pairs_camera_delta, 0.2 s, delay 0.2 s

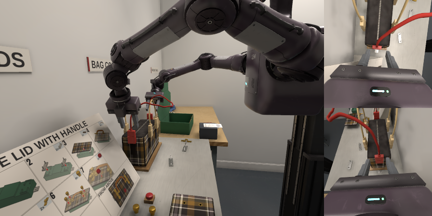R -59 5 1003, -15 75 -65, -98 -3 18, 46. L -126 66 670, 10 79 61, 98 2 -19, 46. Base. Camera 410, -3 -98 -21

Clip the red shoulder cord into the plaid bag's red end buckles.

R: position x=+42 y=-62 z=-15 rotation rx=+0.0 ry=-0.1 rz=-0.1 | L: position x=+38 y=-55 z=-32 rotation rx=+0.0 ry=+0.1 rz=-0.1 | base forward=+0 left=+0 turn_left=+0.0
